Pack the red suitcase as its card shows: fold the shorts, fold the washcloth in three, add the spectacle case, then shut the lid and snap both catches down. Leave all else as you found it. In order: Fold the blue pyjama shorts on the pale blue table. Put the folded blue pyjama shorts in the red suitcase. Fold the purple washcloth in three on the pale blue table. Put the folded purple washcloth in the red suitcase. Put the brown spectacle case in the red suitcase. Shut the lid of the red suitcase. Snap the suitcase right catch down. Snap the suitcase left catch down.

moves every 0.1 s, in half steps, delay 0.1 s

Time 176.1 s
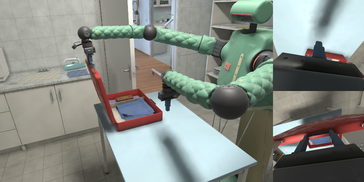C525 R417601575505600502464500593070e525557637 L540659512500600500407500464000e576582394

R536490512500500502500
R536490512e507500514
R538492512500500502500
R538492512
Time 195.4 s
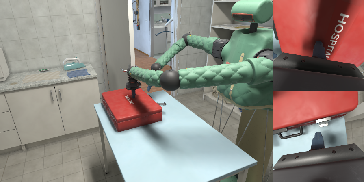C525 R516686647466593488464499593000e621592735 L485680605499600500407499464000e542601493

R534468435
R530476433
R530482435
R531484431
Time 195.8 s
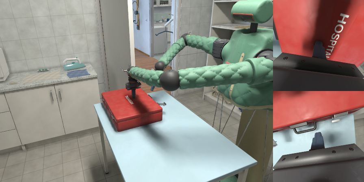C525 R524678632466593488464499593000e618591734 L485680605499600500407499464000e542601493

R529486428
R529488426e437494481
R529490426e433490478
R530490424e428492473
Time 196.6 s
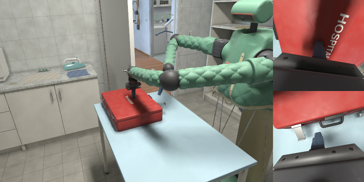C525 R537675601466593488464499593000e592589724 L485680605499600500407499464000e542601494

R527506418e405500444
R522512423
R513518446
R506522469
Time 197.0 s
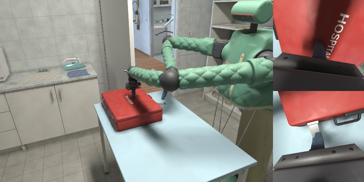C525 R541677585466593488464499593000e572590712 L485680605499600500407499464000e542602494

R503522486
R499520494
R500512498
R500504498
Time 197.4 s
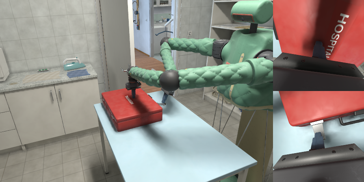C525 R542682582466593488464499593000e567593708 L485680605499600500407499464000e542601494

hold
hold
R502500498
R500502498
R500506498500500498500
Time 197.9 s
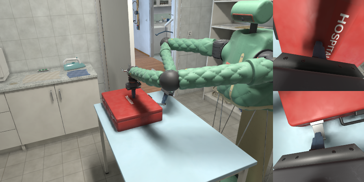C525 R541683582466593488464500593000e566593708 L485680605499600500407499464000e542601494

R500510498
R502512498498500498500
R502514498
R504514501
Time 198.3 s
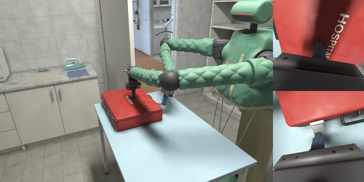C525 R541685582468594487464500593000e566594707 L485680605499600500407499464000e542601494

R506514501
R502514498e493498494
R498514498e491498492
R495512495e491502492
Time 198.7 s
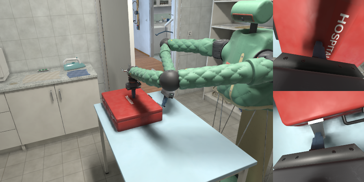C525 R542688582468594487464501593000e566595707 L485680605499600500407499464000e542601494

R493512494e493506494
R493512496e493506493
R493512496e493506493
R493510496e495506495
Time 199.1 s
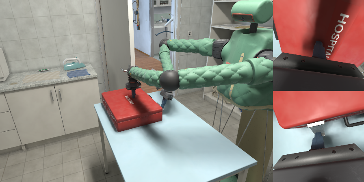C525 R540692581468594487464501593000e564596705 L485680605499600500407499464000e542601494

R495508497e497508495
R497506495
R497502495
hold
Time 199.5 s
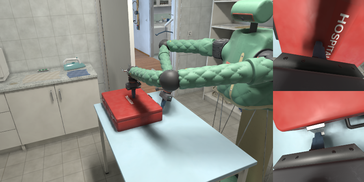C525 R538694581468594487464501593000e563597704 L485680605499600500407499464000e542601494

hold
hold
R502500498
R500502498502500498500
R498504498
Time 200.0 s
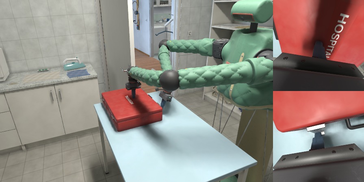C525 R538694580468594487464501593000e563597704 L485680605499600500407499464000e542601494

R496502497
R496502497
R496502497
R496502497
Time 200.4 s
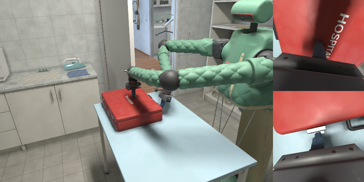C525 R537695580469594488464500593000e562598703 L485680605499600500407499464000e542601494

R496500497
R496500497
R493500496
R491498496
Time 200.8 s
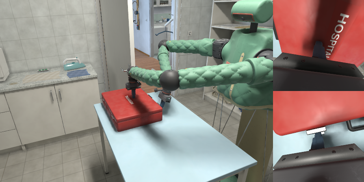C525 R537696580469594488464500593000e561598703 L485680605499600500407499464000e542601494

R489498494 L506524499500500498500
R487498493
R485498493
R487498495499500504500
